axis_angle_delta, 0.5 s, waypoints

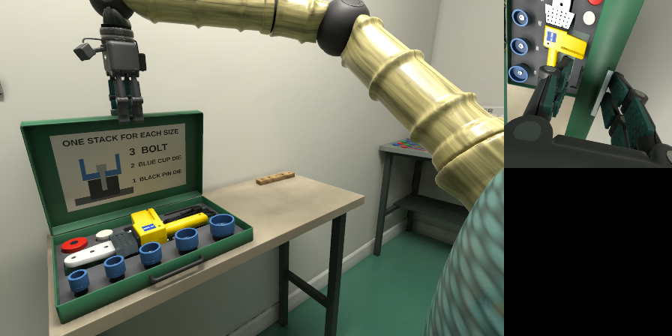R 804 -95 1101, 8 -1 -100, 96 -25 8, 49. Base. Camera 202 214 1142, 59 -76 -28, -79 -61 -2

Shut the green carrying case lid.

position: -9.3 2.5 -2.7; rotation: 0.34 0.94 0.01 1.6; gripper: 2.3
base: 0.0 0.0 0.0
